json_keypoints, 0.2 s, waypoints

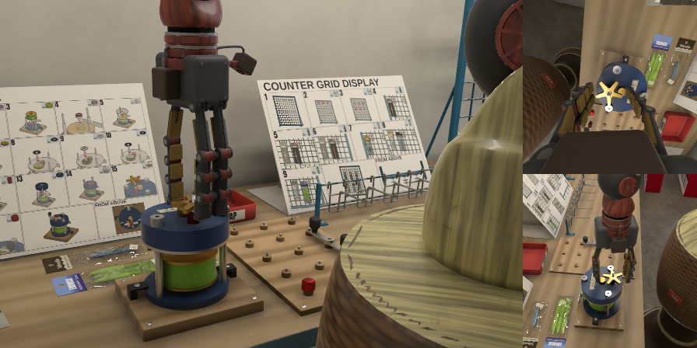R 407 -98 169, 0 0 -100, 89 -45 0, 68. Camera 84 472 385, 36 -89 -28, -93 -38 2
{"arm": {"points": [406.6, -98.4, 288.7, 367.6, -78.3, 168.7, 446.1, -117.6, 168.7]}}

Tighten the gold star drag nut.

{"arm": {"points": [406.7, -96.5, 289.3, 375.1, -97.9, 169.2, 438.8, -95.8, 169.3]}}
